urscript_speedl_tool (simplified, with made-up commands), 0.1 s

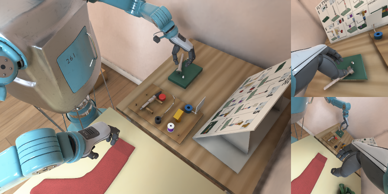R -155 530 231, 0 100 0, 65 0 76, 41, tips 15 19 124, 24 74 126, 6 75 125. L 124 648 681, -3 99 -14, -97 0 23, 30, tips 15 -25 124, 24 -69 126, 6 -69 126. Base. Camera 1507, -5 79 60, 100 7 0

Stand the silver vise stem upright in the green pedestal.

right: speedl(in_tool([0.000, 0.000, 0.000, 0.00, 0.00, 0.00]), a=5)
right: rq_move(147)
right: set_thumb([0.000, 0.000, 0.000])
right: set_index([0.000, 0.000, 0.000])
right: set_middle([0.000, 0.000, 0.000])
left: speedl(in_tool([-0.054, 0.019, -0.004, -0.02, 0.88, 0.03]), a=5)
left: rq_move(175)
left: set_thumb([0.000, 0.000, 0.000])
left: set_index([0.000, 0.000, 0.000])
left: set_middle([0.000, 0.000, 0.000])
set_base([0.000, 0.000, 0.00])
